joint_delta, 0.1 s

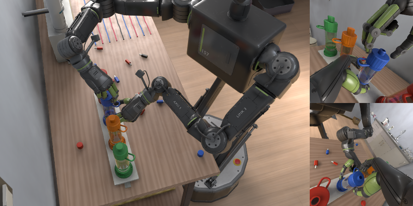R joints 84 53 -77 89 121 -83 -68, 455 -212 191, 0 1 -100, -23 97 1, 58, tips 15 10 124, 23 84 126, 6 84 125, -10 41 64, -22 40 57. L joints 52 -1 -90 97 -10 -82 148, 447 -198 84, 40 -72 -57, -87 -49 0, 61, tips 15 -9 125, 24 -85 126, 6 -85 125, -10 -40 66, -22 -39 59. Torso joints 406. Base. Camera 810 429 1120, -40 -42 -81, -73 68 0

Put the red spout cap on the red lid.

R517485504473492502532493t500506500i500495500m500494500r500499502l501499503 L519544502584536474472494t500495500i500505500m500506500r500500500l500500500 B500500500
